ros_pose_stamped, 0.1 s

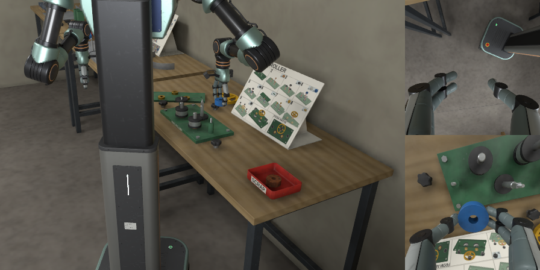R 239 -332 1004, 0 0 -100, 93 38 0, 45, tips 0 -31 145, 12 31 147, -12 31 147. L 285 272 1040, 0 0 -100, -95 -33 0, 55, tips 0 37 145, 12 -35 147, -12 -36 147. Base. Camera -1471 -308 1687, 89 3 -45, 4 -100 3
right_pose: {position: {x: 0.2386, y: -0.3316, z: 1.0041}, orientation: {x: -0.557, y: -0.831, z: 0.002, w: 0.000}}
right_gripper: {position: 0.0449}
right_thumb: {thumb_x: 0.0000, thumb_y: -0.0313, thumb_z: 0.1452}
right_index: {index_x: 0.0115, index_y: 0.0307, index_z: 0.1466}
right_middle: {middle_x: -0.0115, middle_y: 0.0308, middle_z: 0.1467}
left_pose: {position: {x: 0.2852, y: 0.2717, z: 1.0404}, orientation: {x: 0.815, y: -0.580, z: 0.001, w: 0.000}}
left_gripper: {position: 0.0554}
left_thumb: {thumb_x: 0.0000, thumb_y: 0.0367, thumb_z: 0.1453}
left_index: {index_x: 0.0115, index_y: -0.0355, index_z: 0.1467}
left_middle: {middle_x: -0.0115, middle_y: -0.0360, middle_z: 0.1466}
base: {forward: 0.0000, left: 0.0000, turn_left: 0.000}

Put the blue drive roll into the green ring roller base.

right_pose: {position: {x: 0.2372, y: -0.3317, z: 1.0053}, orientation: {x: -0.557, y: -0.831, z: 0.001, w: -0.001}}
right_gripper: {position: 0.0301}
right_thumb: {thumb_x: 0.0000, thumb_y: -0.0058, thumb_z: 0.1364}
right_index: {index_x: 0.0115, index_y: 0.0097, index_z: 0.1406}
right_middle: {middle_x: -0.0115, middle_y: 0.0097, middle_z: 0.1407}
left_pose: {position: {x: 0.2837, y: 0.2715, z: 1.0409}, orientation: {x: 0.814, y: -0.580, z: 0.001, w: -0.001}}
left_gripper: {position: 0.0563}
left_thumb: {thumb_x: 0.0000, thumb_y: 0.0376, thumb_z: 0.1453}
left_index: {index_x: 0.0115, index_y: -0.0364, index_z: 0.1467}
left_middle: {middle_x: -0.0115, middle_y: -0.0363, middle_z: 0.1466}
base: {forward: 0.0139, left: 0.0202, turn_left: 0.088}
